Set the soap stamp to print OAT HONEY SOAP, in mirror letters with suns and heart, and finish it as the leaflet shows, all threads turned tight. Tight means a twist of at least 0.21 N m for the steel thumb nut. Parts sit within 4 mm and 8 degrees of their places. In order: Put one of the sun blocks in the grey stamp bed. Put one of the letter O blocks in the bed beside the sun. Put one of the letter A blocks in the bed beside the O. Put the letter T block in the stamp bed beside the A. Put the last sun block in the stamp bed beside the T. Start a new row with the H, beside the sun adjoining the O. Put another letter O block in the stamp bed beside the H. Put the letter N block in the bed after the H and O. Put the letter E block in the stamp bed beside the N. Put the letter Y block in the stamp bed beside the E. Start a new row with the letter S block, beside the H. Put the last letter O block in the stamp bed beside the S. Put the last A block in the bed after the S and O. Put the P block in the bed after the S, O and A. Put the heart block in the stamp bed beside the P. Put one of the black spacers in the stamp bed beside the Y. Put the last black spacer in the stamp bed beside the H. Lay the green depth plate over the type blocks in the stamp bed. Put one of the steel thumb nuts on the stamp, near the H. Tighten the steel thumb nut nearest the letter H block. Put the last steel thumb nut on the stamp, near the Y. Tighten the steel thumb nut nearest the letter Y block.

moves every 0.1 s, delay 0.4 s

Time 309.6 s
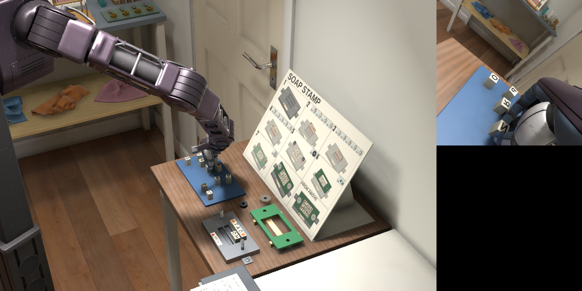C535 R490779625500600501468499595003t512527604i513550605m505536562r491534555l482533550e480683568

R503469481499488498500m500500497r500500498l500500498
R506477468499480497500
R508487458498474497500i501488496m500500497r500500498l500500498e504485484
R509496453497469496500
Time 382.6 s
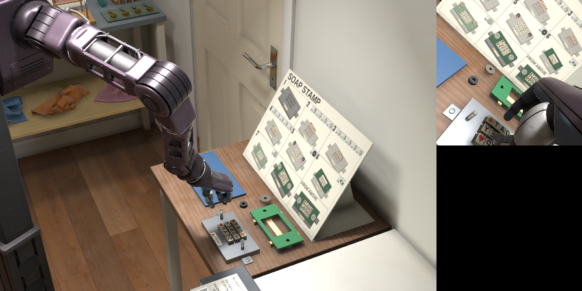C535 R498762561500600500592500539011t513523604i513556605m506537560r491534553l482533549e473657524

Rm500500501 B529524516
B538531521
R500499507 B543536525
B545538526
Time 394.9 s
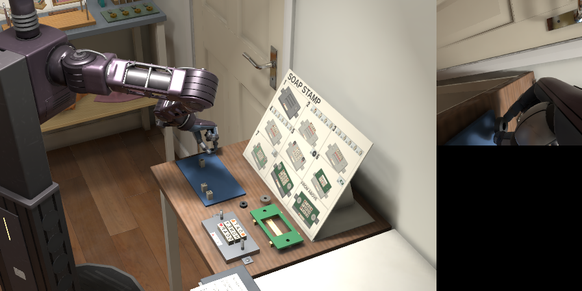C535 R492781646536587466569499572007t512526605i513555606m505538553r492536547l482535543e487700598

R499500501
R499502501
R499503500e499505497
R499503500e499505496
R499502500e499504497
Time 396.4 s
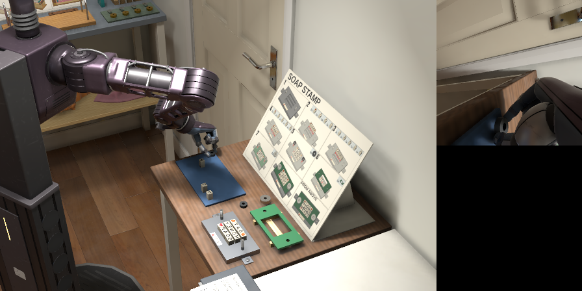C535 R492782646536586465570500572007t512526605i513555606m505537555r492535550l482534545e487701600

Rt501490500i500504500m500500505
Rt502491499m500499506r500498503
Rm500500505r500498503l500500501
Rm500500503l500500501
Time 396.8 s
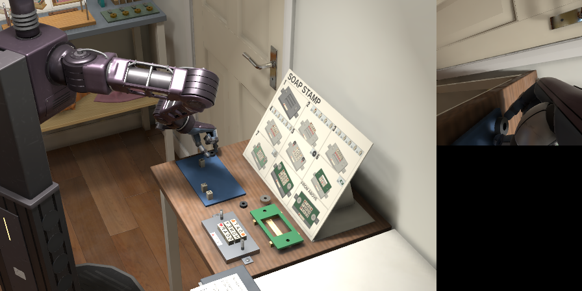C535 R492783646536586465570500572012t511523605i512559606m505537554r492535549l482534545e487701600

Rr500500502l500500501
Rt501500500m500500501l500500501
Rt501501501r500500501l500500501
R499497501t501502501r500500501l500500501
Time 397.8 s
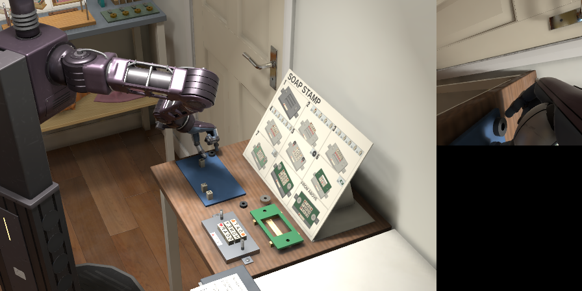C535 R492781646536587465570500572022t513514605i513562606m505536562r492533555l482534548e487700599

R503487498517503517500
R502492500511502510500
R501496501505501505500
hold
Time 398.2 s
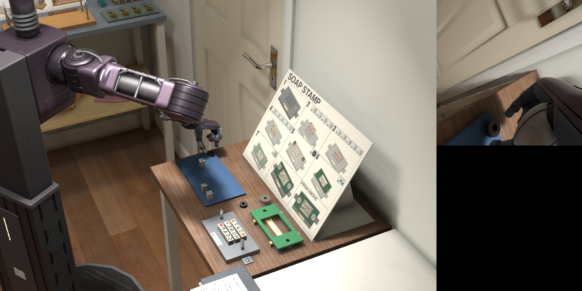C535 R492778646520596480572500570021t513516605i513562606m505536562r492534555l482533550e479700579

hold
hold
hold
hold
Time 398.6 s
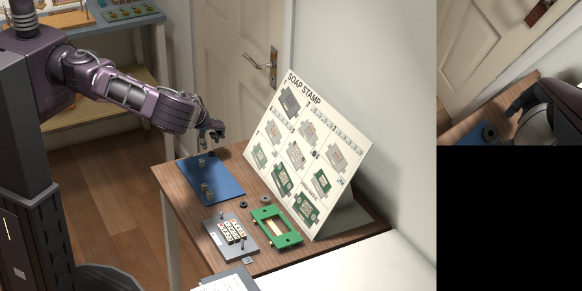C535 R492774646500600500574500567020t512516605i513562606m505536562r492534555l482533550e472700569

R500500501
hold
hold
R499500501
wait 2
Ri500501500m500500501
Rt500495501i501507501m499501509
Rt500485501i503516501m499508526
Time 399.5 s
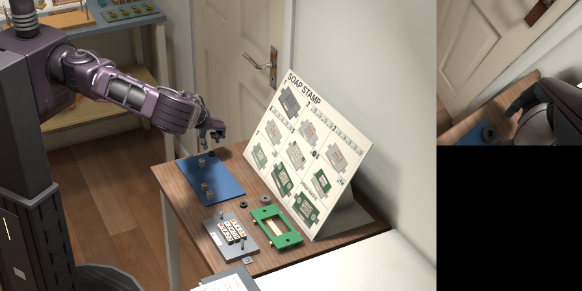C535 R492774646500600500574500567020t512516605i513562606m505536562r492534555l482533550e473700570

Rt500478499i506522499m498532539
Rt500479498i505518498m500545534
Ri503511497m501541516
Ri502505499m501527503
hold
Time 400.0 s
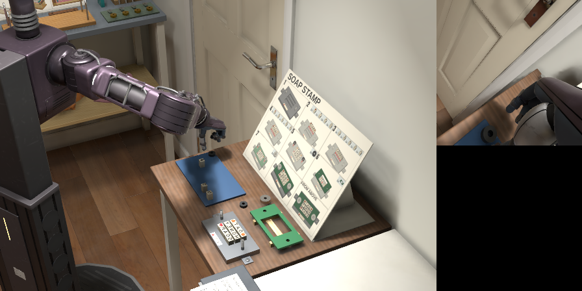C535 R492774646500600500574500567036t512507606i514574607m504539580r492534555l482533550e473700570

hold
hold
hold
hold
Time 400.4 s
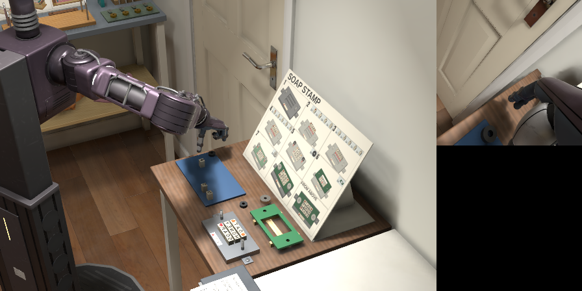C535 R492774646500600500574500567080t512490603i519588605m505586606r492534555l482533550e473700570

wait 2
R499500501501495501500t500505501i500496501m500497500
R500500501502488503500t500516501i500485501m500488500
R500503500503480506500
R501505499505475508500t500512500i500488500m500488500
R501507500506478507500t500511500i500489500m500488500
R502508501505485504500t500513500i500488500m500488500
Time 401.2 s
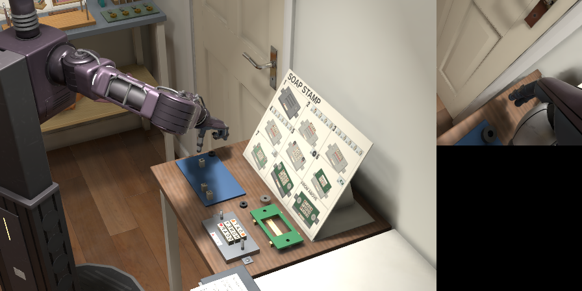C535 R492774646499600500573500569080t512491604i520588604m505589605r492534555l482533550e472700569

Rt500507500i500489500m500488500
R500503501t500504500i500495500m500495500
R499500501t500503500i500497500m500495500
Rt500503499m500499499
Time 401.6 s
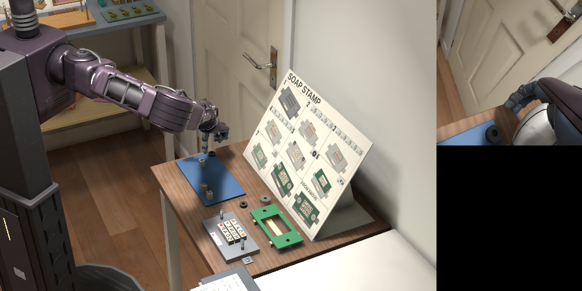C535 R492776646489599505550501587051t512508605i520571605m505573605r492534555l482533550e472697568

Rt500502500m500497500
R498504501500499500500t500503499i500497499m500498499
R498511501t500499500i500499500m500501500
R498514501t501500500i501500500m500499500
R499511501t500499500i500501500
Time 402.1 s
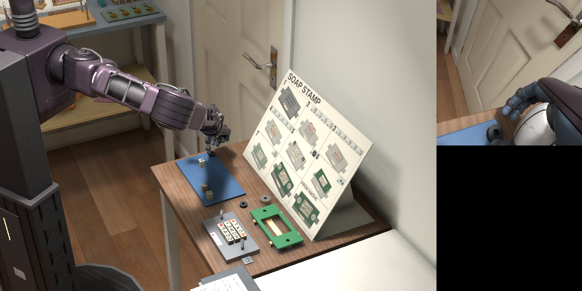C535 R493778646488599506544500590032t512517605i519561605m505562605r492534555l482533550e472697569

R499506500i500501500
hold
hold
R499500501
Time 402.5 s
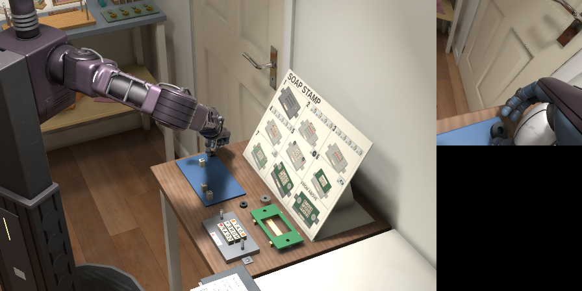C535 R493781646487599506544500590029t513519604i520559605m505561605r492534555l482533550e474698571

hold
Rt500504500i500495500m500495500
hold
Ri500495500
Rt500503500i500495500m500495500
Rt500503500i500495500
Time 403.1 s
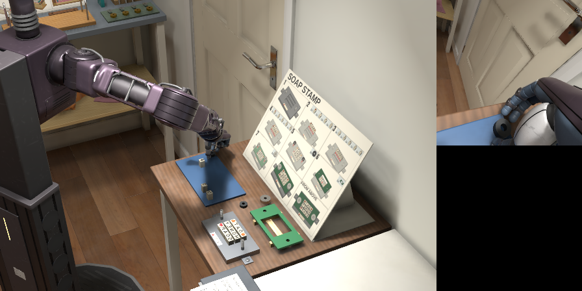C535 R493782646488599506544500590029t513518604i520560605m505560605r492534555l482533550e474698572

Rt500503500i500495500m500495500
Rt500499500i500498500m500499500
Rt500504499i500498499m500498499l501500499
Rt501509498i499497499m500496498r500500498l501500498
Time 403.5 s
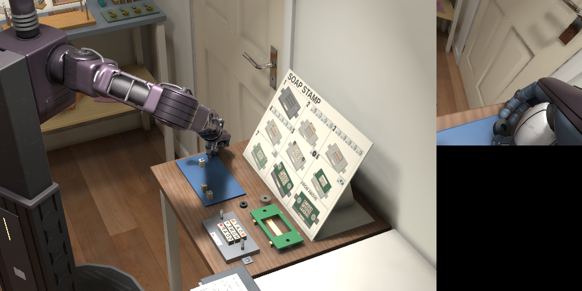C535 R493782646488599506544500590019t513522604i520554605m505554605r492534555l482533550e474698572

Rt501513497i499495498m500495497
Rt501507498i499497499m500496498r500500498l501500498
Rr500500498l500500498
R498498501r500500498l500500498
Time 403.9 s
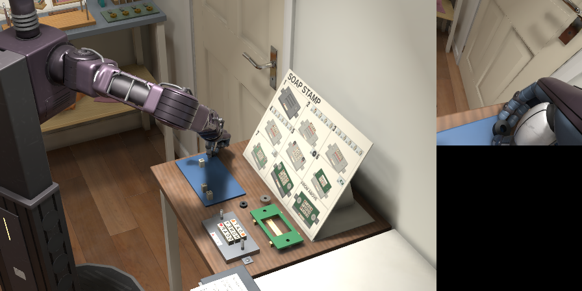C535 R493782646488599506544500590017t513522604i520551606m505553606r492534555l482533550e474698572

R498490500500501500500r500500498l500500498
R499480499
R500471490500504500500m500497499r499500498l500500498
R501467479500506500500e476492471
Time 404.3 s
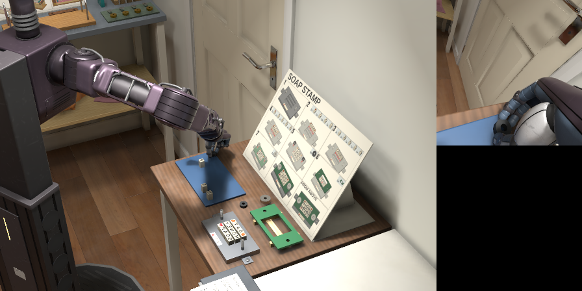C535 R493782646488599506544500590015t513524604i520552605m505552605r492534553l483533548e474698572

R503472464500510499500
R504482452500512500500t500508499i500496499m500496499r500501498l500501499
R505492444499515500500t500509498i500495498
R505497443499516500500t500510497m500495498l500501499
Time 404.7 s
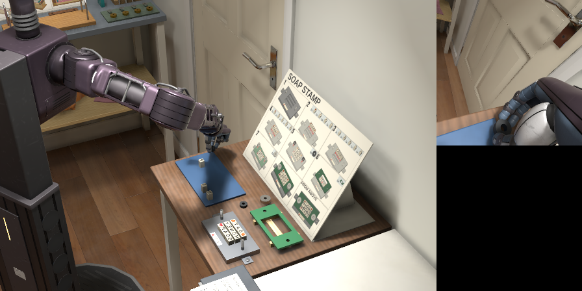C535 R493776644488599506546500589015t513524604i520552605m505552605r492534551l482533546e471696568

R506500443500518500500t500506499i499497499m500496499r500501499l500501499e463488477
R506500442500518500500m500496498e465488481
R506500442500518500500r500501499e468490485
R506500442500517500500t501507498m500497498e469492487
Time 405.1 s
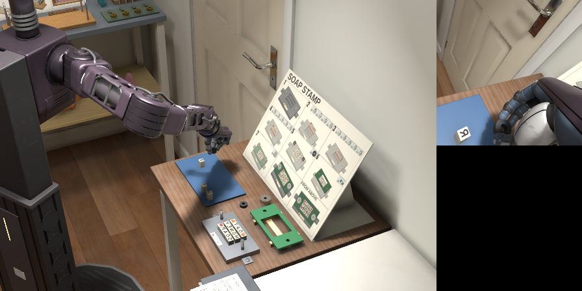C535 R494767627489599508559500580015t513524604i520551605m505552605r492534548l482534544e457691554

R506500443500516500500e467503487
R506499444500515500500e466512487
R506500447499513500500e469519489
R505502453499510500500e475520492
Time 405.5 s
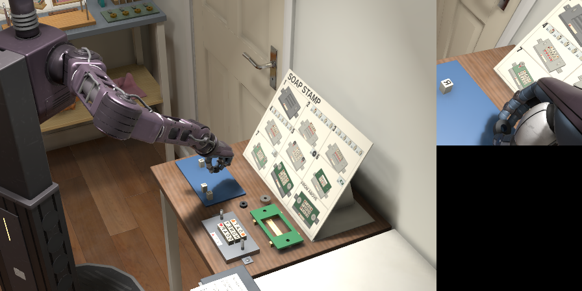C535 R496767603492599511577500564015t512524604i520551605m505552605r492535547l482535543e442686547

R504508467500506500500e487521496
R502512481500503500500e494517498
R501510492t501508498i499496499m500496499
Rt501506498m500497499
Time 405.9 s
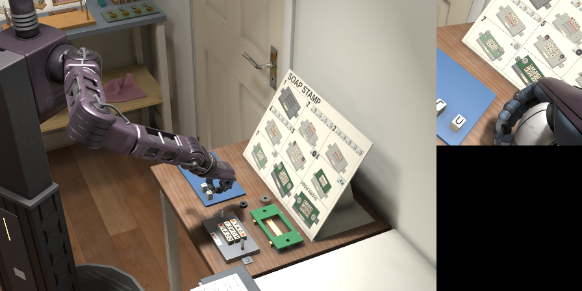C535 R498767580494599513589500546015t513524604i520552605m505552605r492536547l482535543e429689542

hold
hold
Ri500497499
hold
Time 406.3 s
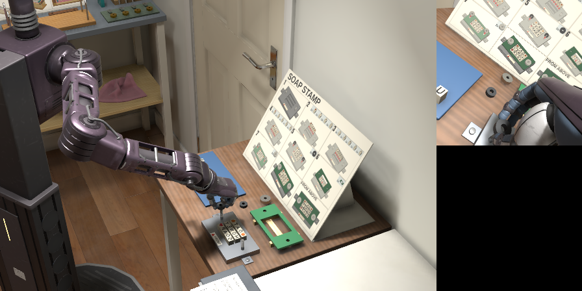C535 R499771570495599513591500541015t513524604i520552605m505552605r492536547l482535543e424696541

R500499502
hold
R500499502
R500499502
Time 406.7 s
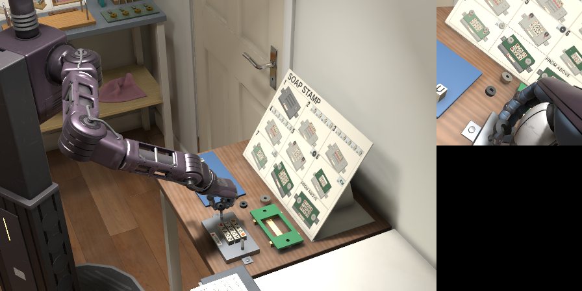C535 R499771570495599513591500541015t513524604i520551605m505552605r492536547l482535543e424696541

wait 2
R500501501
R500503501
R500503501
R500502501
R500502501
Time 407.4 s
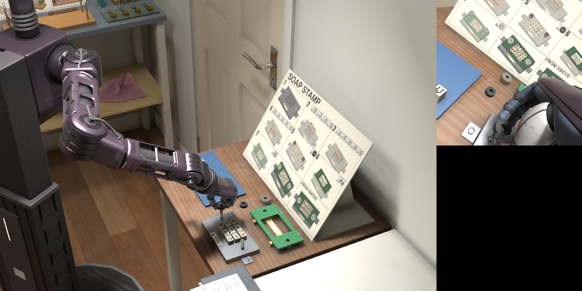C535 R500771570495599513591500541015t513524604i520552605m505552605r492536547l482535543e425695541

hold
R500501502
R499501502
R499502501
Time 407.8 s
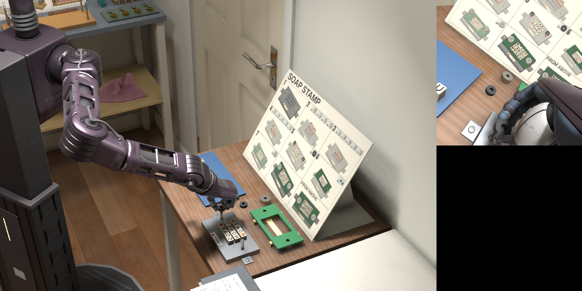C535 R500772570495599513591500541015t513524604i520552605m505552605r492536547l482535543e425696541

R499502501
R500503501
R500504502
R500505502
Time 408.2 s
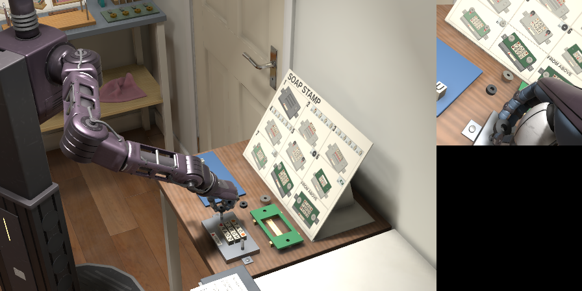C535 R500773570495599513591500541015t513524604i520552605m505552605r492536547l482535543e425697541

R499505502
R499506501
R500506501
R500506502
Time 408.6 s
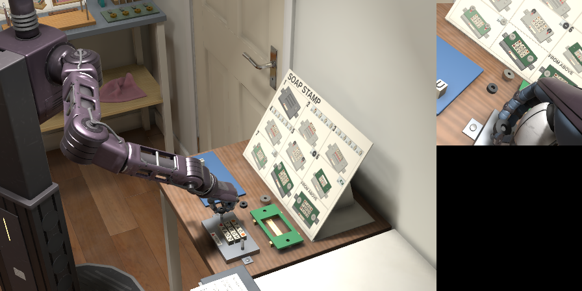C535 R500774570495599513591500541015t513524604i520552605m505552605r492536547l482535543e425698541

R500506502
R499506502
R499505501
R500505501
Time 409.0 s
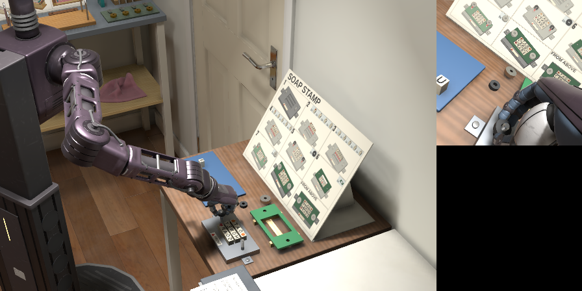C535 R500777570495599513591500541015t513524604i520552605m505552605r492536547l482535543e426699541

R500504502
hold
hold
hold
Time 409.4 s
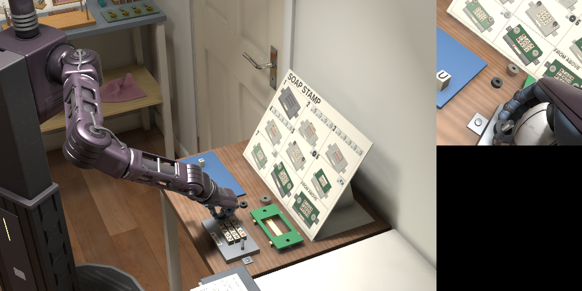C535 R500779570495599513591500541015t513524604i520551605m505552605r492536547l482535543e426701541

hold
hold
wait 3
Rt500504499m500499500
Rt500501500i500499500
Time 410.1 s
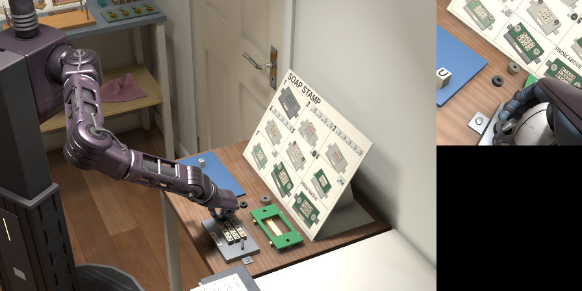C535 R500780570495599513591500541015t513524604i520551605m505552605r492536547l482535543e426702542

Rt500498500i500502500m500502500
Rt500497500i500504500m500504500
Rt500496500i500505500m500505500
hold
R500499501t500499500m500503500
Rt500501500
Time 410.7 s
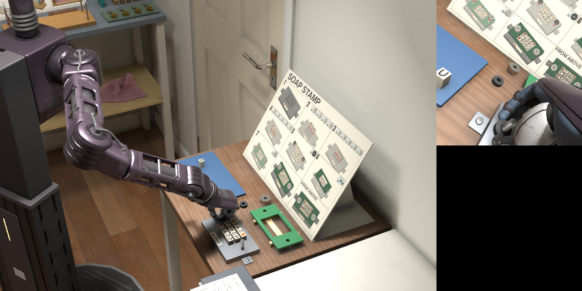C535 R500780570495599513591500541018t513522604i520552605m505553605r492536547l482535543e426702542

R500496501i500502500m500503500
R499486501t500500501i500503500r500498502l500499503
R501475504499499499500m500502501r500499505
R506469511499495498500t500499500i500502500r500499504l501499505
R514471521498488498500t500499500
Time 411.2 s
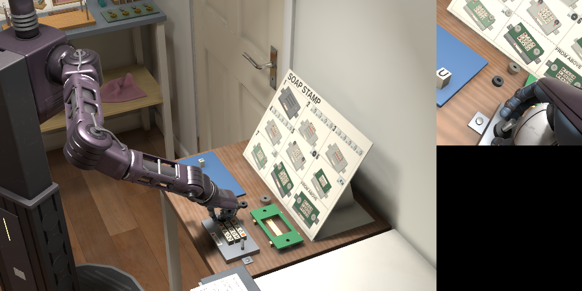C535 R500780570495599513591500541025t513519604i520557605m505557604r492536547l482535543e426702542

R523483532496479496500r500500502l500500502
R528498539494474495500l500500501
R527514538494473495500r500500502l500500501
R521523530495476497500r500500502
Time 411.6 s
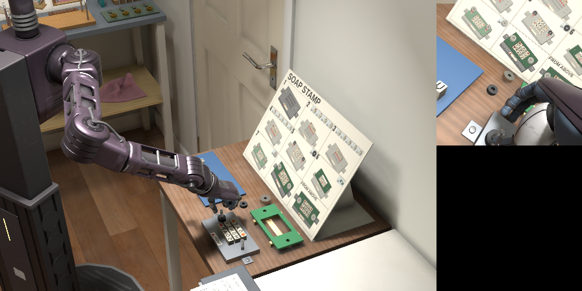C535 R501772571496599512590499544028t512519605i520560605m505560605r492534551l482534546e426696541

R512527518496483498500l500500501
R504524508497491498500r500500502
R500515502
R500505501500499499500
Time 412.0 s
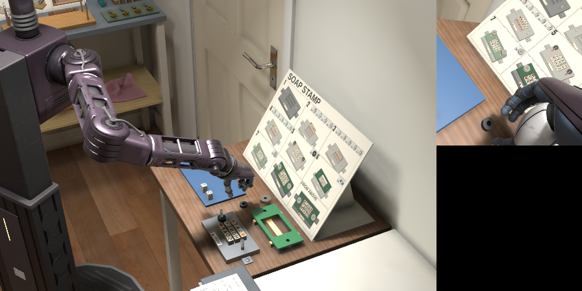C535 R511770584498600504572498570029t512518604i520560605m505560605r492534553l482533549e439701545

hold
hold
R499506501
R499513500
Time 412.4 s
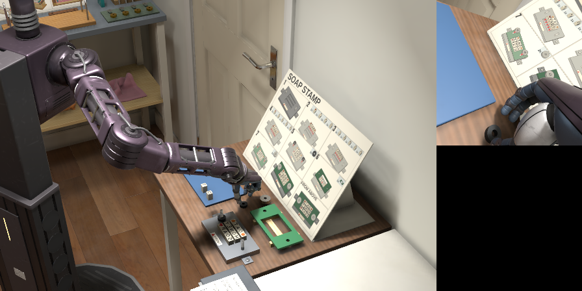C535 R514779588500600500559500581029t512518604i520560605m505560605r492534555l482533550e445707549

R499514500
R500509501
hold
hold
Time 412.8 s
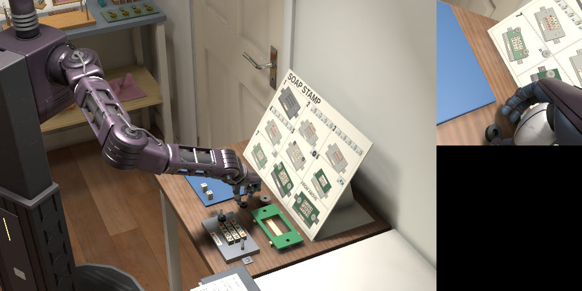C535 R515780588501600500559500581029t512518604i520560605m505560605r492534556l482533550e445708549

hold
hold
Rt500505500i500495500m500495500
hold
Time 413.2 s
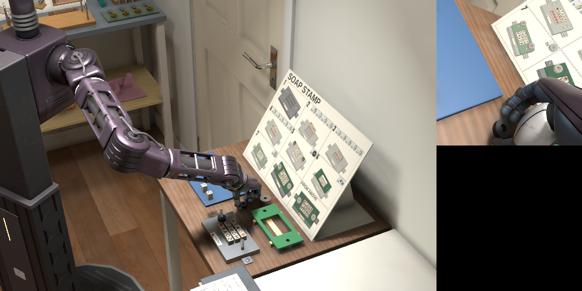C535 R515784588500600500559500581029t512518604i520560605m505560605r492534556l482533550e446711550

Rt500505500i500495500m500495500
Rt500505500i500495500m500495500
Rt500505500i500495500m500495500
Rt500505500i500495500m500495500
Rt500502500i500499500m500499500
Rt501507498i499498499m500498498r500500499
